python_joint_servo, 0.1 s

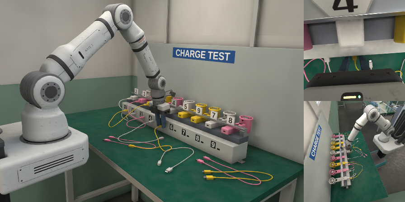R joints 1 46 100 -3 26 11, 647 -19 49, 15 -3 -99, -17 -99 0, 30. Torso joints 533. Base. Camera -308 -822 472, 72 66 -23, 68 -73 2
arm.servo_j([0.022, 0.803, 1.741, -0.059, 0.445, 0.199])
arm.gripper.move(0.030)
torso.move(0.533)
base.move(0.000, 0.000, 0.000)

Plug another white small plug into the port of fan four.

arm.servo_j([0.025, 0.778, 1.754, -0.056, 0.458, 0.193])
